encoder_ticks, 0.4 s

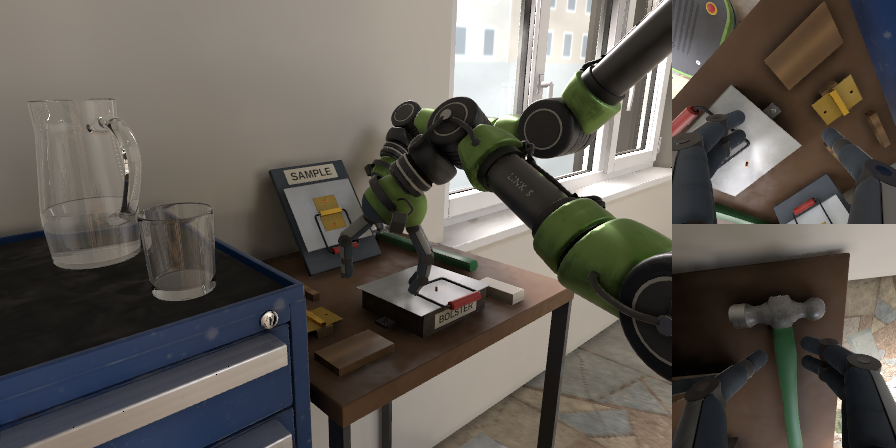R joints 21 37 59 40 -94 94, 668 -368 52, 0 0 -100, -36 -93 0, 36, tips 0 -27 145, 12 26 147, -12 26 146. L joints -37 4 110 -39 -83 -125, 501 11 87, 18 -1 -98, 90 40 16, 84, tips 0 51 145, 12 -50 147, -12 -50 146. Torso joints 638. Base. Camera 206 616 360, 50 -82 -28, -85 -52 -2
2284,2467,2715,2503,981,3116,36,0,-27,145,12,26,147,-12,26,146,1630,2095,3304,1599,1104,630,84,0,51,145,12,-50,147,-12,-50,146,638,0,0,2048

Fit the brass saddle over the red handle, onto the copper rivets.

2284,2467,2716,2503,980,3116,37,0,-27,145,12,26,147,-12,27,147,1722,2249,3117,1569,935,800,84,0,51,145,12,-50,147,-12,-50,146,638,0,0,2048
